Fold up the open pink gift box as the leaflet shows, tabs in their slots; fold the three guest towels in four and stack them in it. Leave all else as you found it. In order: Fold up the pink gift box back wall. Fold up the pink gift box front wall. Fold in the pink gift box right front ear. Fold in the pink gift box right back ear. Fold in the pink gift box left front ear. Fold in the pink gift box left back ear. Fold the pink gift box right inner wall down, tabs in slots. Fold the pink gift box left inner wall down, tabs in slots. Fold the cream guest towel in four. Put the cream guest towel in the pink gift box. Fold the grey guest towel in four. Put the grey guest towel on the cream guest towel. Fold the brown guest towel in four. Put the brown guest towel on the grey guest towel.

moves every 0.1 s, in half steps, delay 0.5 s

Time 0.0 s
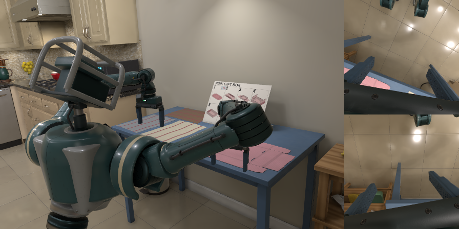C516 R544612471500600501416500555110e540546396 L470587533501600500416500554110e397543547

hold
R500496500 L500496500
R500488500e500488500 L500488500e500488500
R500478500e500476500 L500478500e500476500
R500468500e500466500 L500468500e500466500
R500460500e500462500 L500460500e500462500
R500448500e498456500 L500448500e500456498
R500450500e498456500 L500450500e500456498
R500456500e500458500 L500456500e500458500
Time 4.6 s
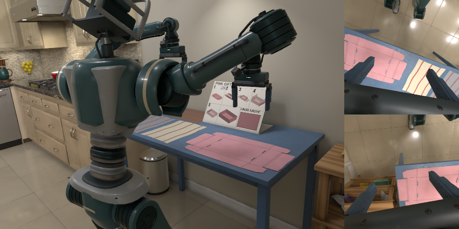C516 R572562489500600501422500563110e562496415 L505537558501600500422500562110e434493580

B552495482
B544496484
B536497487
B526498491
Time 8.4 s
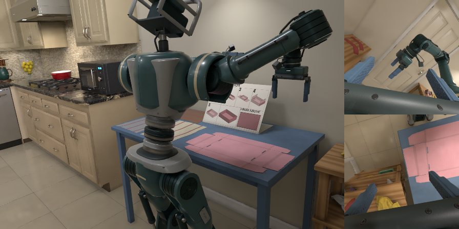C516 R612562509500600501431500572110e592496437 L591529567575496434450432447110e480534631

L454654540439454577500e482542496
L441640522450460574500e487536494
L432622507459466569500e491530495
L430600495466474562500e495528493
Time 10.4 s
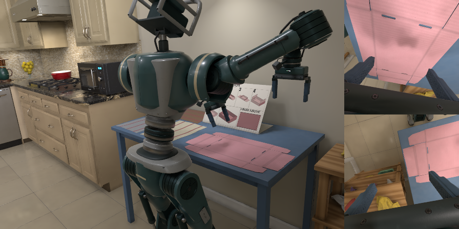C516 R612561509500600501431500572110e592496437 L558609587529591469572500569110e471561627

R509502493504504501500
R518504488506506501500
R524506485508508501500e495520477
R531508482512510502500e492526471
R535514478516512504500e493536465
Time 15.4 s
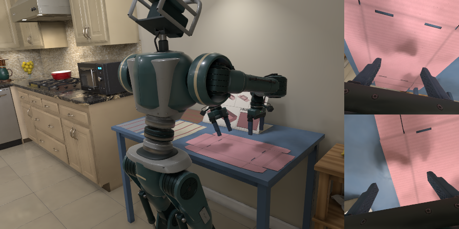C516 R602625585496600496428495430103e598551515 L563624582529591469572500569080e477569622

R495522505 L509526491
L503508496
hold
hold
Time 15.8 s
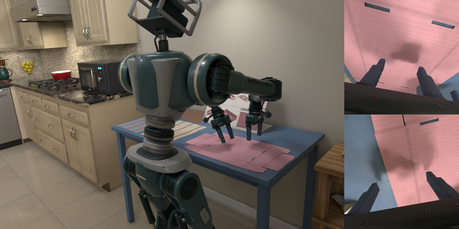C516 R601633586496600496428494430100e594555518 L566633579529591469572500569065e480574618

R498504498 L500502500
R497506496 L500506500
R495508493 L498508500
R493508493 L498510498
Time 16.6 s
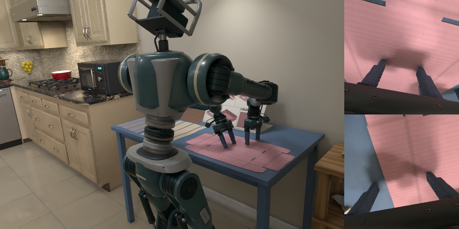C516 R599638587496600496428495430100e593557519 L567638577529591470572500569065e481575616

hold
R495504493495500505500
R495498495493500507500
R495498493
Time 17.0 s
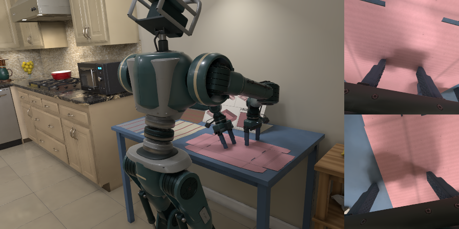C516 R599638586498600498428497431101e594557517 L567638577530591470572499569065e481575616

R493500493
R495500493
R495502495
hold
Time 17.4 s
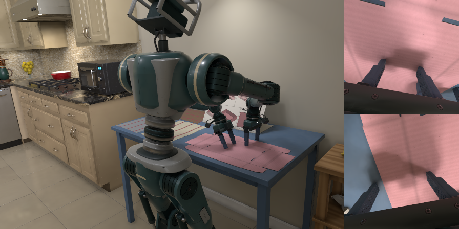C516 R598638586496600496428495431100e594557518 L567638577530591470572499569065e481575616

hold
hold
R495502495
R491502491
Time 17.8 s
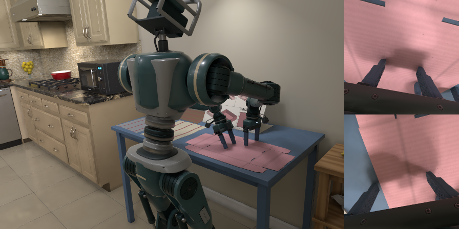C516 R597638585495600496428494431100e595557517 L567638577530591470572499569065e481575616

R493502493
hold
hold
hold
R498500498
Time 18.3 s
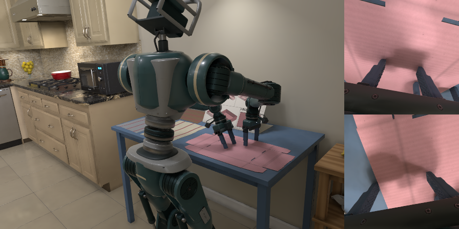C516 R596638584496600496428494431101e595557516 L567638577530591470572499569065e481575616

R498498498
R498494498
R498492498
R496492497
R496490497
R496488497498500502500
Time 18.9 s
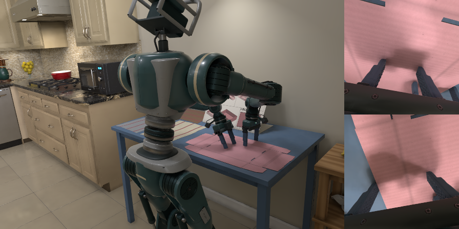C516 R596637584495600496428494431101e596557516 L567638577530591470572499569065e481575616

R500486500497500504500 L498516500
R500486500497500504500
R498486500496500503500
R498484498496500503500
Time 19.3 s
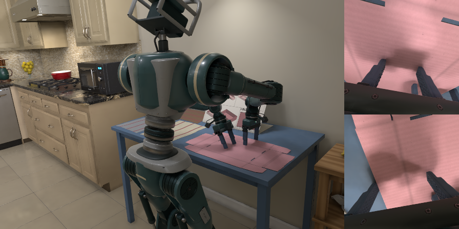C516 R596636583495600495428493431100e596556515 L567638577530591470572499569065e481575616

R498484498497500504500e504486503
R497484496497500504500
R495484493496500503500
R493484493496500503500
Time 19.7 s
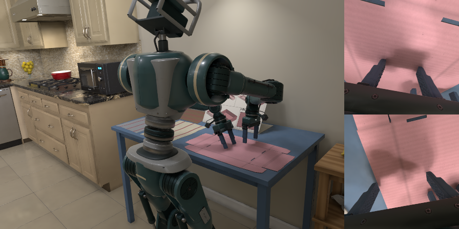C516 R595632583493599493428490431100e597555515 L567638577530590470572499569065e481575616

R493484493497500504500
R493484493497500504500
R493486491496500503500
R489488490
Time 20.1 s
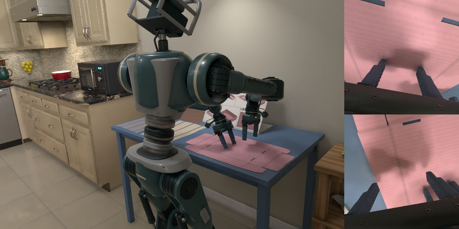C516 R594629582491599491429487431100e597552515 L567638577530590469572499569065e481575616

R489490490500500502500
R493494493
hold
hold
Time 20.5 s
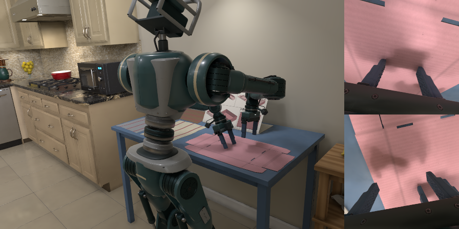C516 R592625579488599488429483432100e599551514 L567638577530590469572499569065e481575616

hold
hold
R502502502
R502504502
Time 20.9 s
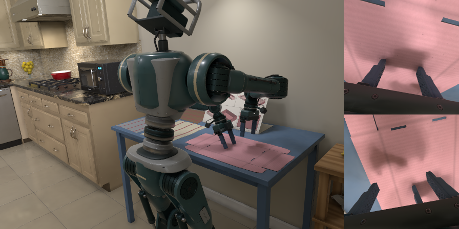C516 R590623578488599488429483432100e600550512 L567638577530590469572499569065e481575616

hold
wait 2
R505510509502500498500
R510520515505500495500
R512526518505500495500
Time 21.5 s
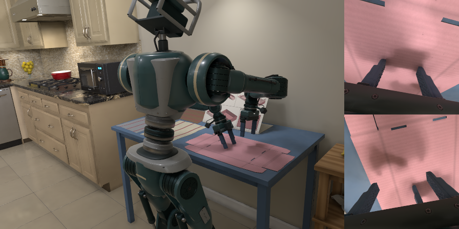C516 R590624578488599488429483432100e600550513 L567638577530590469572499569065e481575616

R510526515505500495500 L500514500
R510526517505500495500
R512526518505500493500
R510526517507500495500 L500514502
R510526515507500495500
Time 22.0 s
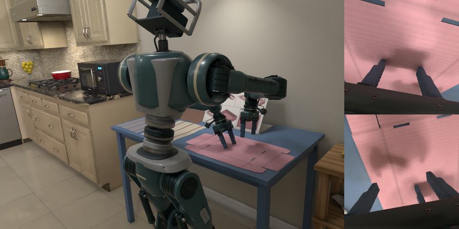C516 R592627581490599491429487431100e598552514 L567638577530590469572499569065e481575616

R512524516505500495500 L502516502
R508522517505500495500
R505518511
R502516502502500498500
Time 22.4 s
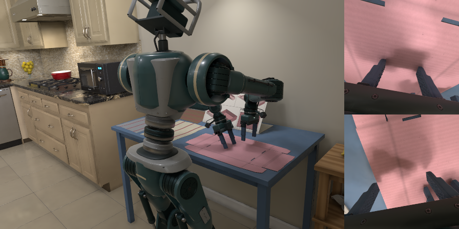C516 R593632584494600494428492431100e596554516 L567638577530591470572499569065e481575616

R498512498
R497510496
R499506496
R499504496
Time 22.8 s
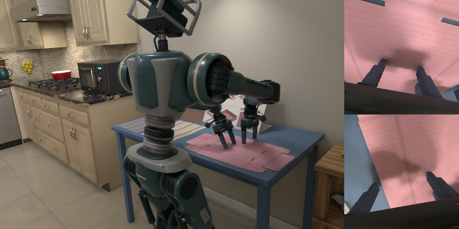C516 R595637587498600498428497431100e594557518 L567638577530590469572500569065e481575616

R497506496
R495506495e504494499
R495506495
R495506495
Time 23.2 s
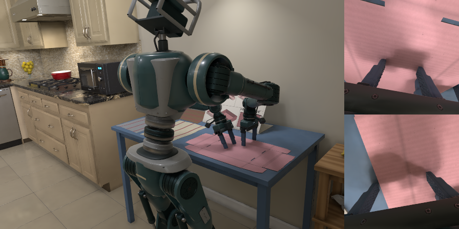C516 R595638587498600499428498431100e594557517 L567638577530590470572499569065e481575616

hold
R497506496
hold
hold
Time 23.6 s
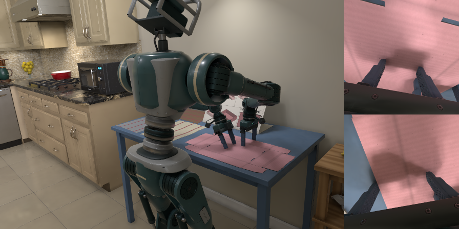C516 R594638586498600499428498431100e595556517 L567638577530590470572499569065e481576616

R497504496
R497502496
R497502496
R497500496
R497498496
R497498496
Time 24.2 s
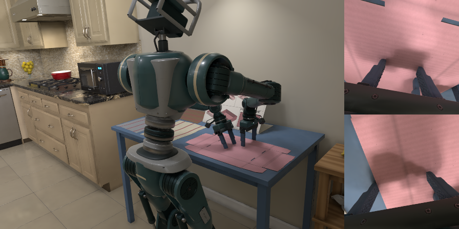C516 R594638586499600499428498431101e595556516 L567638577530590469572500569065e481576616

R497496496
R497496496
R496496497
R496496497
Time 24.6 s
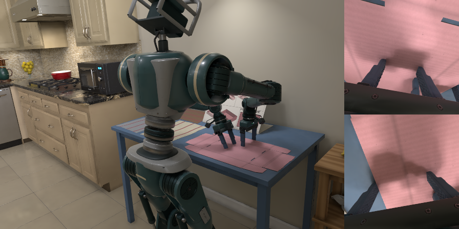C516 R594638586499600499428499431102e596556516 L567638577530590469572500569065e481576616

hold
hold
R496500497
hold
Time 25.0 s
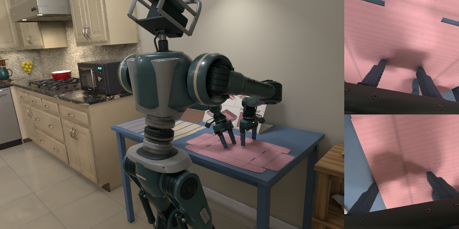C516 R594637585499600499428499431102e596555516 L567638577530590469572500569065e481575616

hold
R496496497
R494492497
R495488495498500502500
R495488495497500504500
R494486497496500503500
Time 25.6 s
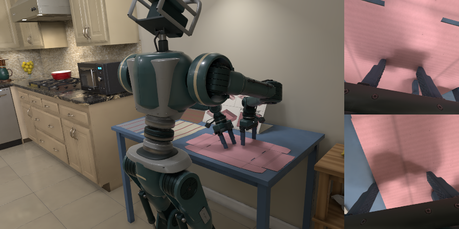C516 R594636585499600499428499431102e596555516 L567638577530590469572500569065e481575616

R498486498496500503500
R496486497497500506500
R497486496497500506500
R497486496496500503500
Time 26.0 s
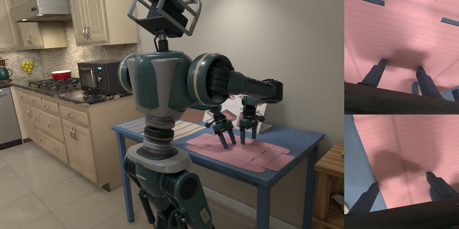C516 R593634584498600498428497431100e597554515 L567638577530590469572499569065e481575616

R495486495496500503500
R495486495
R495488495497500504500
R493488493496500503500
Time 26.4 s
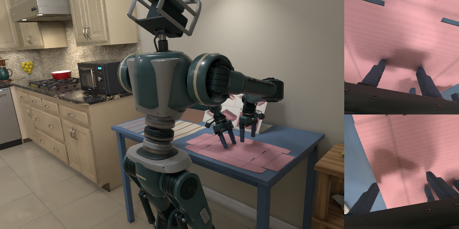C516 R592631584495600495428493431100e597553515 L567638577530590469572499569065e481576616

R493488493496500503500
R493490493497500504500
R491492491497500504500
R491498489
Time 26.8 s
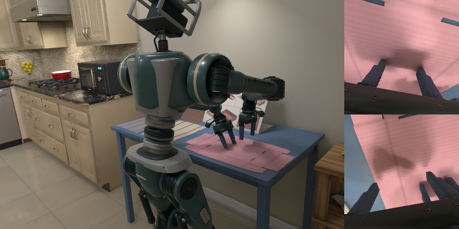C516 R590628583493600493428490431100e598552514 L567638577530590469572499569065e481576616

R491504489500500500500
R491508489503500496500
R491508489504500497500
R492510487
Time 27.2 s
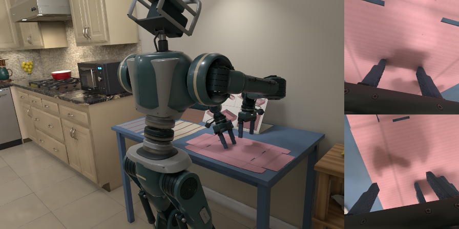C516 R588625581491599491428487431100e599551513 L567638577530590469572499569065e481576616

R494512485502500498500
R494512485503500496500e508496487
R492510487503500496500
R497506494
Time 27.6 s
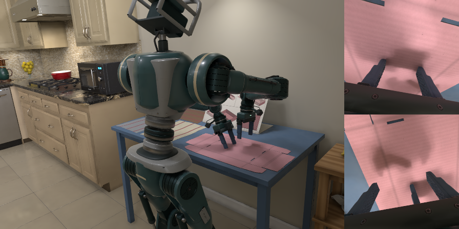C516 R586626578492599493428490431100e601551510 L567638577530590469572499569065e481576616

R500504498
hold
hold
R529500480498500502503
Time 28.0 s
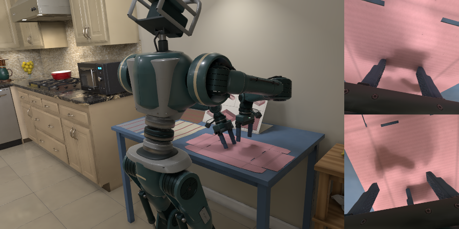C516 R584628574495600495428493431100e602551508 L567638577530590469572499569065e481576616

R554496457496500503505 L500514502
R567494448495500505500 L500508500
R565494450495500505500 L502502498
R565494450495500505500 L503494496e506492503
R565494448495500505505 L505490491e508490501
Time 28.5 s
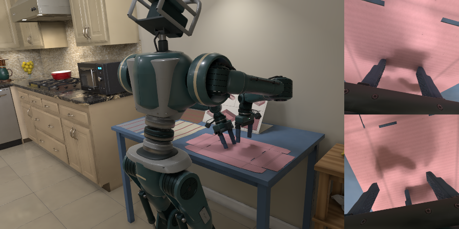C516 R586628573495600494428492431103e603551506 L567638577530590469572499569065e481576616

R565492448495500505500 L519490478496500497500
R563494450495500505500 L531496468493500493500
R554500459495500505500 L535498462491500493500
R545506466493500505500e503494492 L536498460493500493500
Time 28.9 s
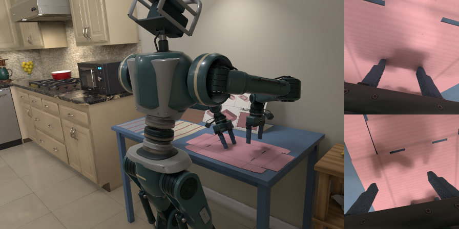C516 R601627562491599491428487431105e607549495 L568637577529591470572500569065e482575616

R540508469493500505500 L538498461493500491500
R542506469495500505500 L535502464493498493500
R542506469495500505500 L521506477495500495500
R542506469493500505500 L507514491498500498500
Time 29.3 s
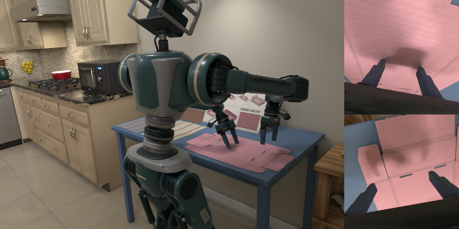C516 R613626552487598488429483432110e609548488 L572636572532589467572500569065e486576613

R542506471493500505500 L500518502
R542508471495500505500 L500516500
R542508469495500505500 L503514496
R542508471493500505500 L506514489
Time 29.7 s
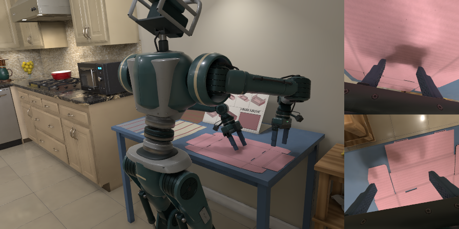C516 R623627545482597484430476433110e609548487 L580636564536585462572500569065e490578609

R544508472493500505500 L513514476
R542508473496500503500 L519514464
R527506481498500502500 L524514459
L524514457
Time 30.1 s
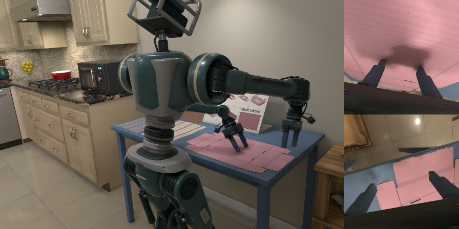C516 R631628539479596480431471434110e609550489 L580638564537585462572499569065e490579608

L524514457
L522514458
L522514458e530498470
L522514458
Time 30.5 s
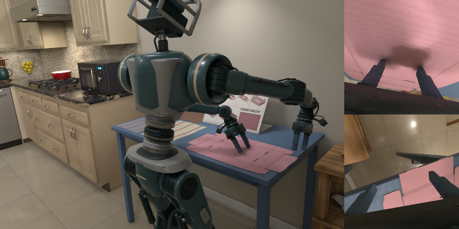C516 R640630533475594477432466435110e607552493 L584638558538585462572499569065e495580604

L522514458
L522514458
L522514458
L522514458
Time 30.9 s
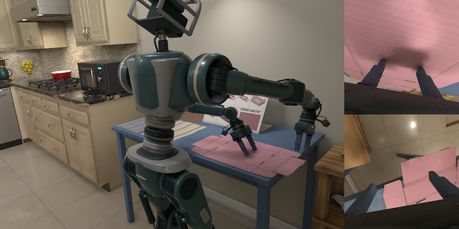C516 R640630533476594477432466435110e607552493 L589638551538585462572499570065e501579598

L522514458
L522514458
L521514460
L519514462
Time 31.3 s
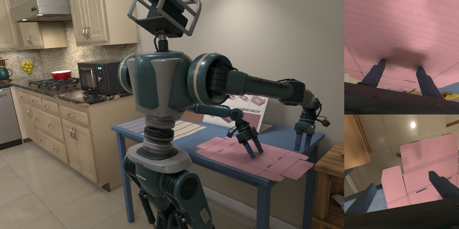C516 R640630533476594477432466435110e607552493 L595638543538585462572499569065e507579591

L516514470
L509514481
L503514492
hold
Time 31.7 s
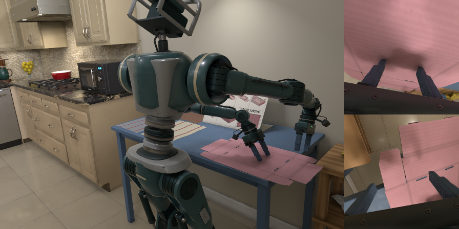C516 R640629533476594477432466435110e607552493 L600638534538585462572499569065e512578583

hold
hold
hold
hold
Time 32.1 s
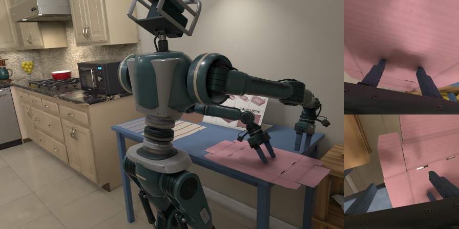C516 R640629533476594477432466435110e607552493 L603638529537585462572499569065e515577579

R502502498
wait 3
R497514496
R493526491500502502500
R491532489
R491532489500502500500
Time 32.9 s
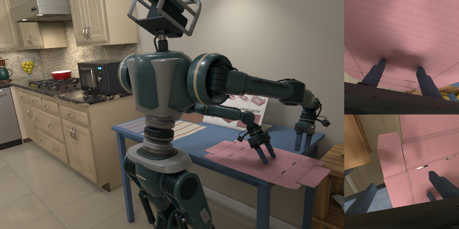C516 R640629533476594477432466435110e607552493 L603638529537585462572499569065e515577578

R491532489500504500500
R493528489e499504494
R491518489
R489506489
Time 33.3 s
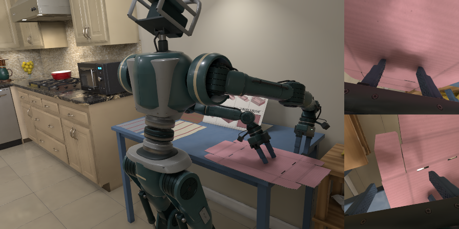C516 R638635531475594477432466436110e607554492 L603638529537585462572499569065e515577578

R493496493
R498490498
R498484500
R498480498
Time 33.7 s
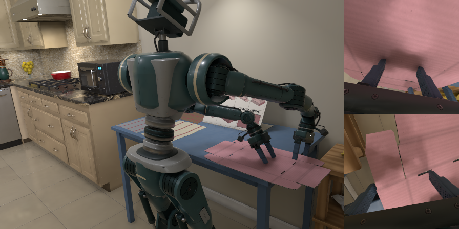C516 R636639529475594477431466437110e607555490 L603638529537585462572499569065e515577578

R497478496500500500500
R495478495
R493478495
R493478495502498498480 L500514502
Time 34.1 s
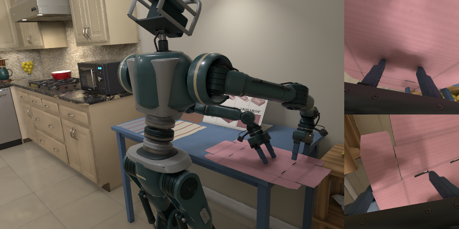C516 R635637528475594477430466437110e608554487 L603638529537585462572499569065e515577578

R494480499505498495500
R496484501507498495500
R492488497509498495500
R487488490509498491500
